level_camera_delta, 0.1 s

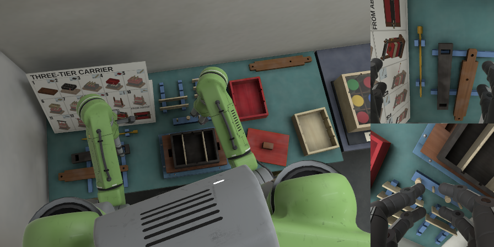R 65 1099 340, -1 100 -2, -73 -2 -68, 17, tips 18 -16 147, 18 16 146, -18 16 146, -18 -17 146. L -248 1090 264, 0 100 0, 15 0 -99, 126, tips 18 74 147, 18 -74 147, -18 -74 147, -18 74 147. Base. Camera 1235, -1 96 26, 100 1 0

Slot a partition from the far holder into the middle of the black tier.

R503511542502473500501t500500500i500500500m500500500r500500500 L500500499i500500500m500500500 B500500500
